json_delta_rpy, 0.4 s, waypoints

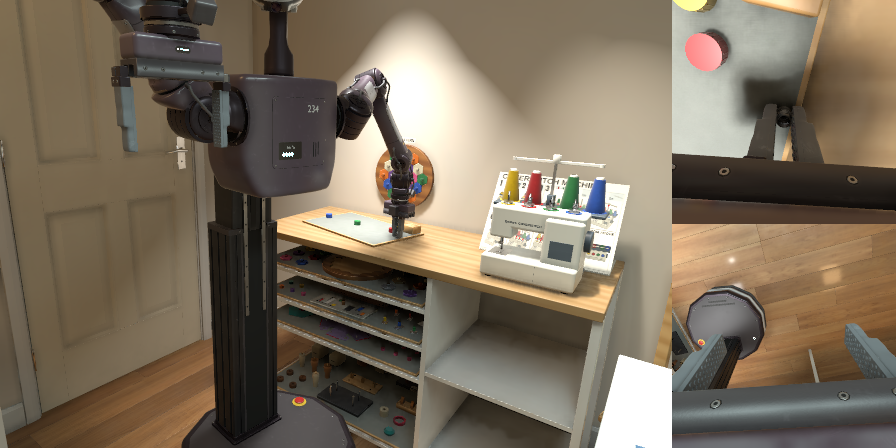R 399 -433 1201, 0 0 -100, 0 -100 0, 110. L -43 633 786, -1 0 -100, 100 3 -1, 13. Base. Camera 959 -711 1251, -68 69 -25, 71 71 3

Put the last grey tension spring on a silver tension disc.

{"right": {"position": {"x": 0.0, "y": 0.3, "z": 0.1}, "rotation": {"roll": 0.0, "pitch": -0.1, "yaw": 0.0}}, "left": {"position": {"x": 10.6, "y": -0.1, "z": 52.4}, "grip": 0.09}}
